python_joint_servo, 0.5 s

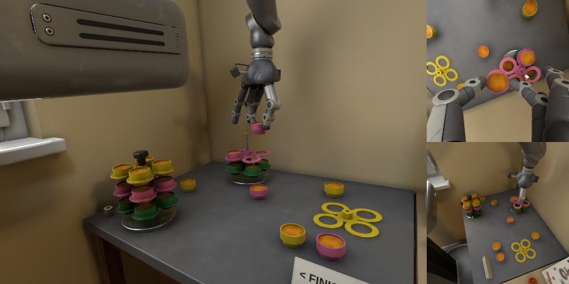R joints 5 46 16 95 -26 54 -61, 619 80 212, -9 4 -100, 47 88 0, 42, tips 0 -35 176, 30 95 176, 0 31 178, -30 98 175. Torso joints 924. Camera -59 -277 324, 76 61 -22, 61 -79 -8
arm.servo_j([0.091, 0.797, 0.281, 1.651, -0.452, 0.940, -1.061])
arm.gripper.move(0.042)
arm.move_thumb(0.000, -0.035, 0.176)
arm.move_index(0.030, 0.095, 0.176)
arm.move_middle(0.000, 0.031, 0.178)
arm.move_ring(-0.030, 0.098, 0.175)
torso.move(0.924)

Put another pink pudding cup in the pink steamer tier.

arm.servo_j([0.011, 1.040, 0.275, 1.324, -0.531, 1.032, -1.175])
arm.gripper.move(0.028)
arm.move_thumb(0.000, -0.025, 0.174)
arm.move_middle(0.000, 0.016, 0.174)
